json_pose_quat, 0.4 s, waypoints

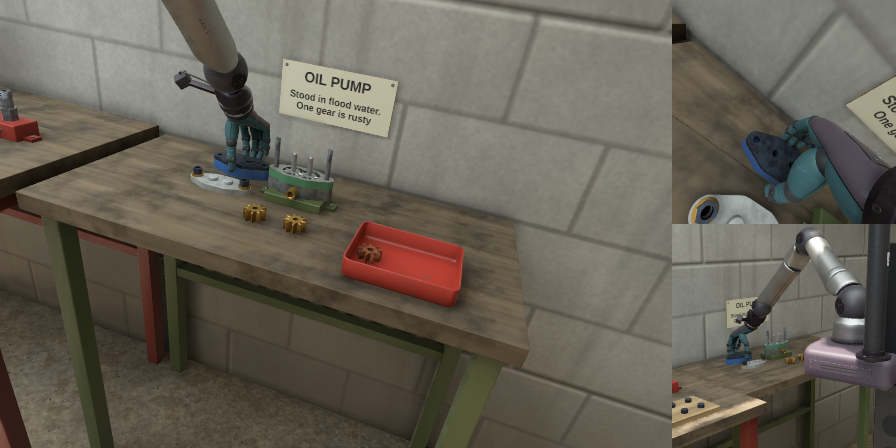R 663 -207 31, 0 0 -100, 100 -9 0, 71, tips 15 4 124, 21 90 125, 4 90 126, -13 91 122, -28 92 108. Base. Camera -213 -498 389, 88 6 -47, 14 -98 14
{"arm": {"position": [0.663, -0.207, 0.031], "rotation": [0.002, -0.738, -0.675, -0.001], "gripper": 0.071, "thumb": [0.015, 0.004, 0.124], "index": [0.021, 0.090, 0.125], "middle": [0.004, 0.090, 0.126], "ring": [-0.013, 0.091, 0.122], "little": [-0.028, 0.092, 0.108]}, "base": [0.000, 0.000, 0.000]}

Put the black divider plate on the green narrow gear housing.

{"arm": {"position": [0.663, -0.206, 0.031], "rotation": [0.001, -0.738, -0.675, -0.002], "gripper": 0.060, "thumb": [0.015, 0.010, 0.125], "index": [0.021, 0.085, 0.125], "middle": [0.004, 0.085, 0.126], "ring": [-0.013, 0.087, 0.122], "little": [-0.028, 0.087, 0.109]}}
